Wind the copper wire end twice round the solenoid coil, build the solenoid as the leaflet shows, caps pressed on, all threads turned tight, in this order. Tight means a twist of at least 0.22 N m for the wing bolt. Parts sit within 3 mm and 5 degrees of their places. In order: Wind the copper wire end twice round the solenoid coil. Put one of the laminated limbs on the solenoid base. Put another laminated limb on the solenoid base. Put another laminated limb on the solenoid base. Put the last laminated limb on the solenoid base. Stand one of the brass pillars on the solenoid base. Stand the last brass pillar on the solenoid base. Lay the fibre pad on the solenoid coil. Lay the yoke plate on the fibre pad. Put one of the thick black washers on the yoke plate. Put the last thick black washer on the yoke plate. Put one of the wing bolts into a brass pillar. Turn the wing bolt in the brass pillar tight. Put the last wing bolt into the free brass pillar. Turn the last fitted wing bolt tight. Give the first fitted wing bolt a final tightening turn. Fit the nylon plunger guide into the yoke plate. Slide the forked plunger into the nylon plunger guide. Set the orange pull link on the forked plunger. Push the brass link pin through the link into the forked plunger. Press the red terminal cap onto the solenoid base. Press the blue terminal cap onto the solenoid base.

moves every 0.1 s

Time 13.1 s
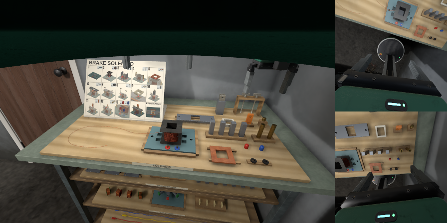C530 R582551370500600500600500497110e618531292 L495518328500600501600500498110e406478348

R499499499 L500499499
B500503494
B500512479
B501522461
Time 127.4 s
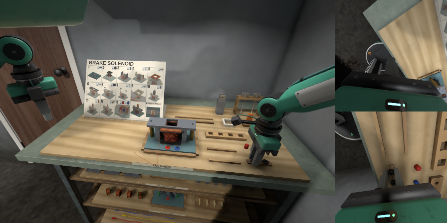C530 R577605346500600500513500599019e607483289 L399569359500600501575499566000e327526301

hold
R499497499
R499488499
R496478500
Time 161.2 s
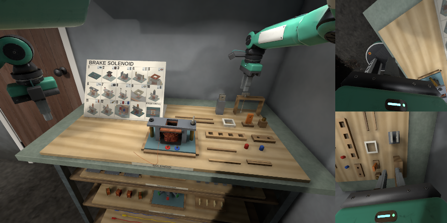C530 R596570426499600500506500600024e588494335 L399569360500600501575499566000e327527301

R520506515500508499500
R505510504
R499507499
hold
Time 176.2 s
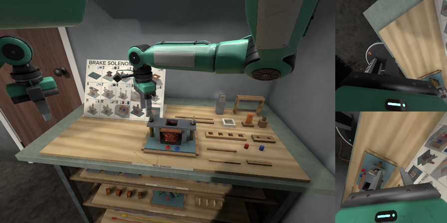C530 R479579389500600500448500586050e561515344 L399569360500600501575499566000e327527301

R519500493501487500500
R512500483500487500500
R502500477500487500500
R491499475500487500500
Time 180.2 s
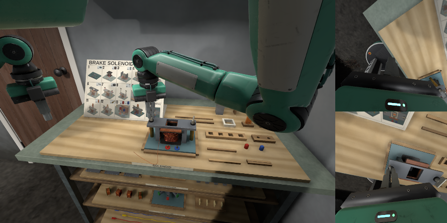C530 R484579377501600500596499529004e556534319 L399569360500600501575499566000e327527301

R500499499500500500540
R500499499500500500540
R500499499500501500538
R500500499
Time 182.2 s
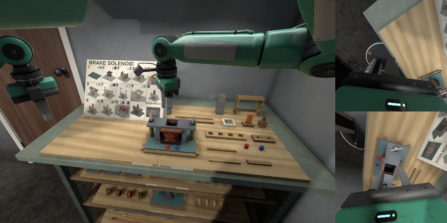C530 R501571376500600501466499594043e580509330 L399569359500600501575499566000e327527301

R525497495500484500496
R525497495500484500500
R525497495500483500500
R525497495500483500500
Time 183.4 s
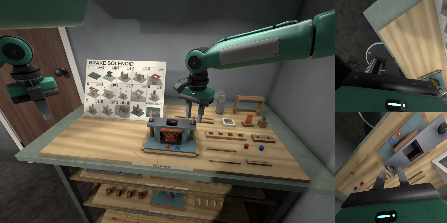C530 R525579372500600500421500562036e596495319 L399569360500600501575499566000e327527301

hold
hold
hold
R500499499500500500464
hold
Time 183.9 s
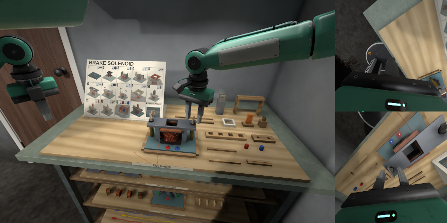C530 R525579372500600501421500562030e596495319 L399569359500600501575499566000e327527301

hold
hold
R500500498500501500500
R500500499500515500500
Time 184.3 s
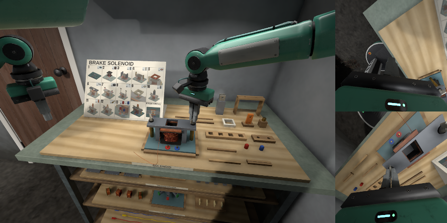C530 R525579372500600501422500562004e596495319 L399569359500600501575499566000e327527301

R500500499500533500500
R499500499500543500500
R500500499500545501500
R500500499500546501500
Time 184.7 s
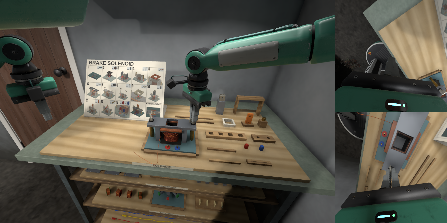C530 R525579372500600501468499595004e595498316 L399569359500600501575499566000e327527301

R500500499500546501500
R500500499500545501500
R499500499500545501500
R499500499500545501500
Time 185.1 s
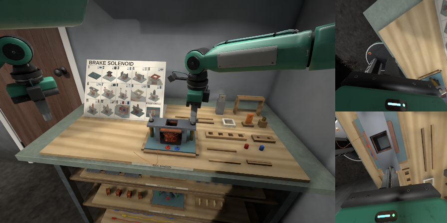C530 R525579372500600501536499593004e594502313 L399569359500600501575499566000e327527301

R499500499500545501500
R500500499500539501500
R500500499500532501500
R500500499500520501500
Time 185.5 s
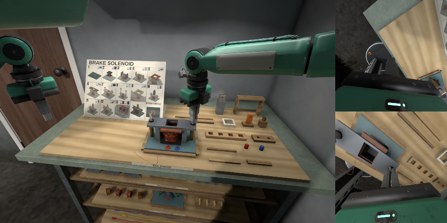C530 R525579372500600501581499559004e592506310 L399569359500600501575499566000e327527301

hold
hold
R499500499500511500500
R499500499500519500500
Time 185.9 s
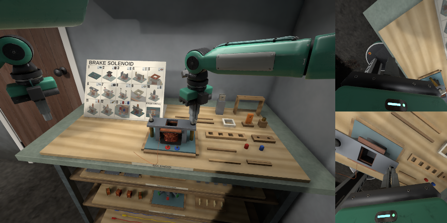C530 R525579372500600501587500548004e591507309 L399569359500600501575499566000e327527301

R499500499500514500500
R499500499500506500500
hold
hold
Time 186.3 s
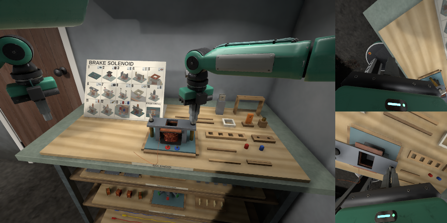C530 R525579372500600501592500538004e591508308 L399569359500600501575499566000e327527301

R499500499500501500522
hold
hold
R500499499
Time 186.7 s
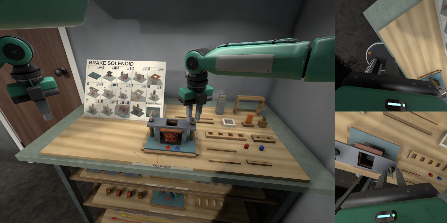C530 R525580372500600501593500538026e591508308 L399569359500600501575499566000e327527301

R500493499
R500483499
R510484505501494500509
R528497518501484500500
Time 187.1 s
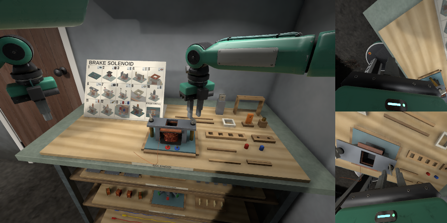C530 R527575373500600501591499541026e593506309 L399569359500600501575499566000e327527301

R542510527500476500518
R548518531500472500500
R550522532500471500528
R550523532500471499500
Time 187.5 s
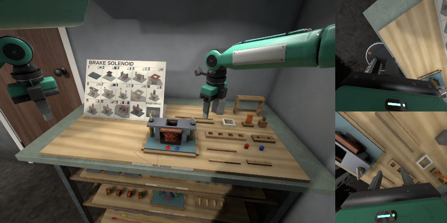C530 R547582387499600500568500573054e595500312 L399569360500600501575499566000e327527301

R549522531501470499509
R549522531501470500500
R546522530501472499507
R540521526501476499500
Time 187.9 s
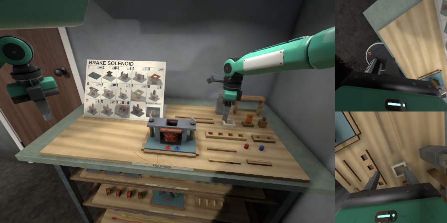C530 R569593401499600501530500595070e592501319 L399569359500600501575499566000e327527301

R528518518500482499500
R512515508
R501510501
R498504498
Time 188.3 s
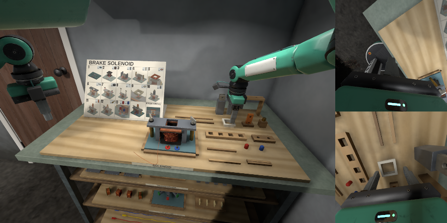C530 R576600407500600500515500599070e588504323 L399569360500600501575499566000e327527301

R498500498
hold
hold
hold
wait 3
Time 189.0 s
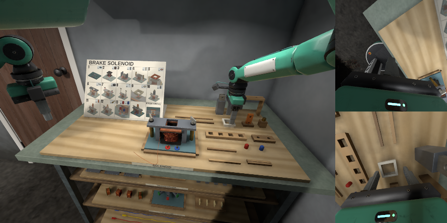C530 R576600407500600501515499599070e588504323 L399569359500600501575499566000e327527301

hold
hold
R499498499
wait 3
R499494498
R499490497500499500500
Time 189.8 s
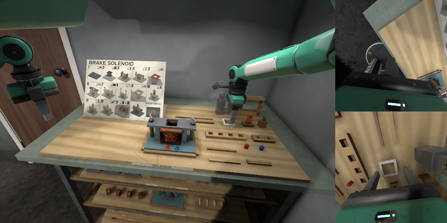C530 R576598406500600501515499599070e589503323 L399569360500600501575499566000e327527301

R498493495500498500500
R496499492500498500500
R497504494
R499505498
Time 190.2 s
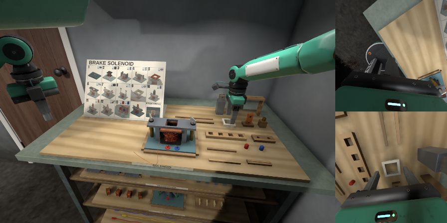C530 R575599404500600500513500599070e590503321 L399569359500600501575499566000e327527301

R499503499
hold
hold
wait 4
R499504501
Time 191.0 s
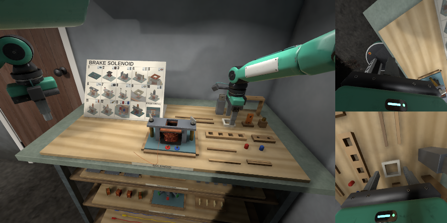C530 R575600404500600500513500599070e589503321 L399569359500600501575499566000e327527301

R499508502
R499509501
R499508499
hold
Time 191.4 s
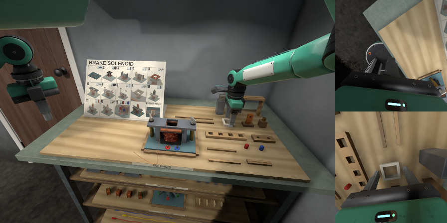C530 R575604405500600500513500599070e587506323 L399569360500600501575499566000e327527301

R499500499
R499499499500500500460
R499499499500500500460
R499498499500500500460
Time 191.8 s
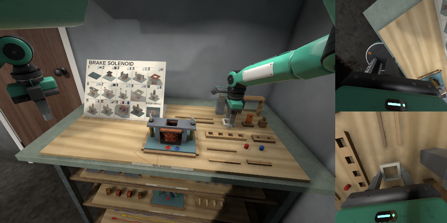C530 R575604405500600500513500599053e587506323 L399569359500600501575499566000e327527301

R499498499501500500490
R499497499501501500490
R499489499500501500490e504493502
R496480497
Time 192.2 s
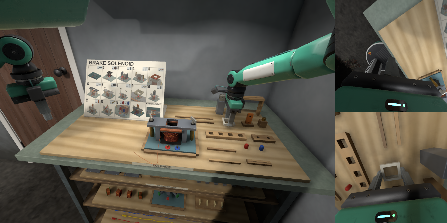C530 R575603405500600501514499599053e588504323 L399569359500600501575499566000e327527301

R483473492
R469471486
R460473483
R456478481
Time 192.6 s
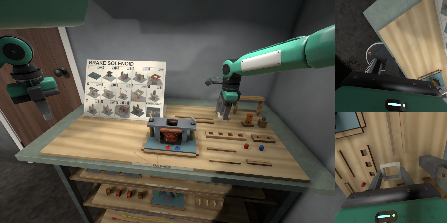C530 R563591400500600501514499599053e593500319 L399569359500600501575499566000e327527301

R454480480
R455480480
R455480480
R455480480
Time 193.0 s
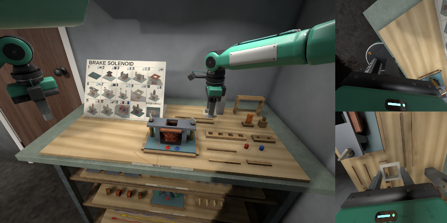C530 R543582391500600501514499599053e593500317 L399569359500600501575499566000e327527301

R455480481
R455480481
R455480481
R455480481
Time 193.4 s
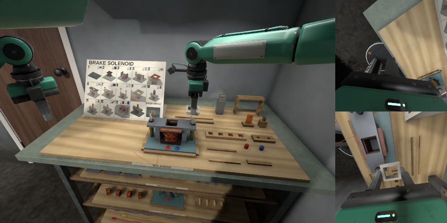C530 R524574383500600501514499599053e590503320 L399569359500600501575499566000e327527301

R454481481
R457487481
R469507486
R484526493500501500500
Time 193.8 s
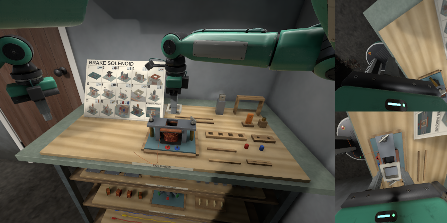C530 R506571376500600501514499599053e583510324 L399569359500600501575499566000e327527301

R494526496
R499517498
R501507499
hold
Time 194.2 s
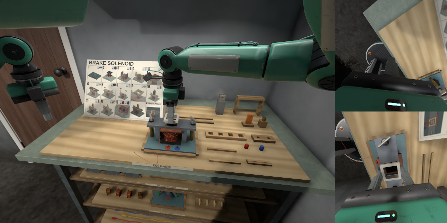C530 R505579375500600501515499599053e581513323 L399569359500600501575499566000e327527301

R500499499
hold
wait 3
R500500499
hold
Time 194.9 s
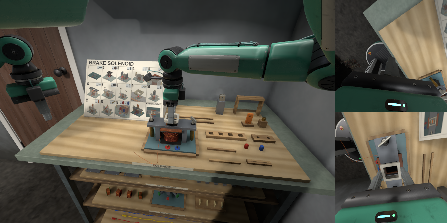C530 R505579375500600501514499599053e581513323 L399569359500600501575499566000e327527301

hold
R500499499
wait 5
R500502499500499500500
R500505499
R500506499
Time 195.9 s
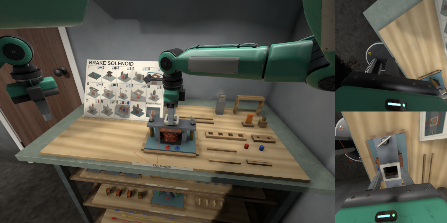C530 R505581375500600500514500599053e580514322 L399569359500600501575499566000e327527301

R500505499
hold
hold
hold
R500500499
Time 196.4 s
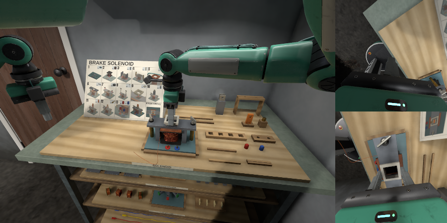C530 R505581375500600501514499599053e580514322 L399569359500600501575499566000e327527301

R500497499
hold
R500498498
R500501498
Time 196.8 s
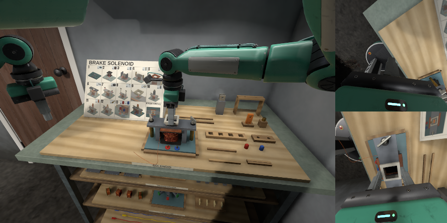C530 R505581375500600500514500599053e580514322 L399569360500600501575499566000e327527301

R500504498
hold
hold
hold
R500502499
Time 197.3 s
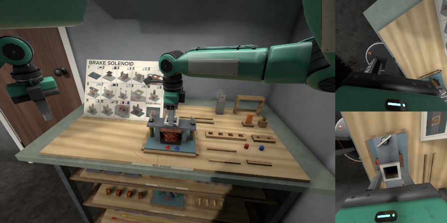C530 R505582375500600500514500599053e580514322 L399569359500600501575499566000e327527301

R500505499
R500504499
R500501500500500500510
hold
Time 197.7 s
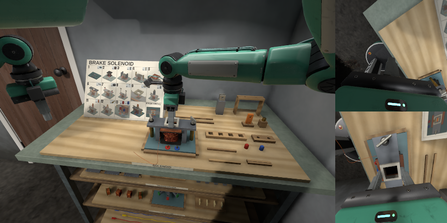C530 R505583375500600500514500599054e580514322 L399569359500600501575499566000e327527301

hold
hold
R499497499
R500489498
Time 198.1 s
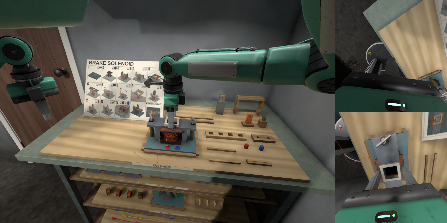C530 R505584375500600500514500599063e580514322 L399569360500600501575499566000e327527301

R503482501
R516484512500500500497
R529489524500500500495
R537493530
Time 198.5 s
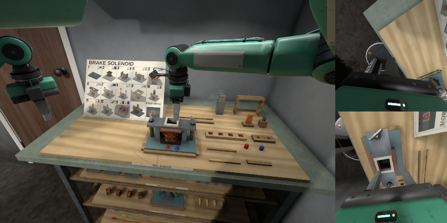C530 R511577381500600500514500599058e583510323 L399569359500600501575499566000e327527301

R540496531500500500497
R540496532
R539496532501501500497
R539496531
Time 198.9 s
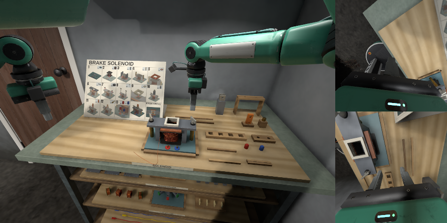C530 R529576395500600500514500599052e587504325 L399569359500600501575499566000e327527301

R539495531500500499497
R539496532500500499500
R538496532501501500497
R539496532
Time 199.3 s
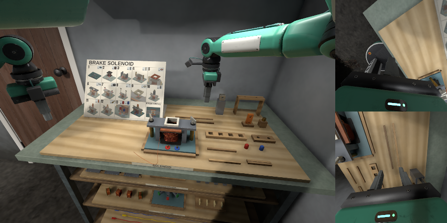C530 R547574410500600500515500599046e588500328 L399569359500600501575499566000e327527301

R539495531500500500497
R539495532
R538496531501501499497
R534498529
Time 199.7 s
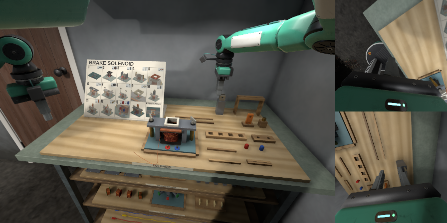C530 R564573425500600500515500599040e585498335 L399569359500600501575499566000e327527301

R529500524
R517505513
R505509503
R499507498
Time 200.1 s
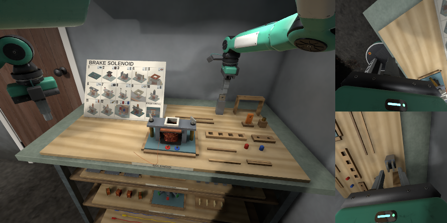C530 R572575432500600500516500599040e580498341 L399569360500600501575499566000e327527301

R499501498
hold
hold
hold
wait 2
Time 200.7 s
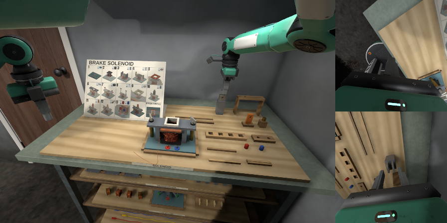C530 R572576432500600501516499599040e580499341 L399569359500600501575499566000e327527301

R498498499
hold
hold
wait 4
R499508498500499500500
